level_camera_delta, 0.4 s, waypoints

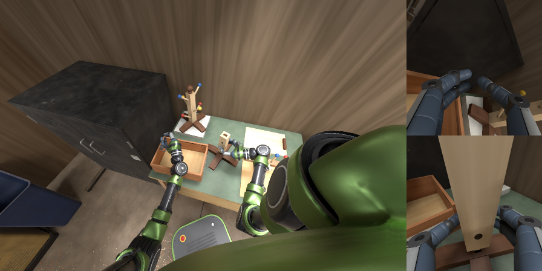R 130 730 470, -66 32 68, 71 -5 70, 39, tips 0 -27 145, 12 29 146, -12 29 146. L -233 663 483, -62 23 75, 41 -72 56, 10, tips 0 14 145, 12 -13 147, -12 -13 147. Camera 882, 0 80 60, 100 0 0

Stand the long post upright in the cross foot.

R501507500500500499485t500531487i500470489m500470489 L500500500500500500501t500500500i500500499m500500499
